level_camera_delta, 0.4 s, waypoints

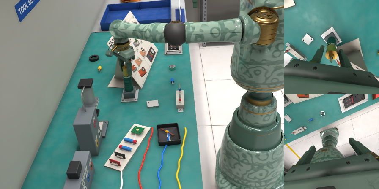R 204 566 1515, 0 100 0, 24 0 97, 110. L -153 781 1281, 0 100 0, -61 0 80, 47. Base. Camera 930, -6 58 81, 99 10 0

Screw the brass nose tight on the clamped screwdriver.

R500500500 L500501500499398501500 B500500500
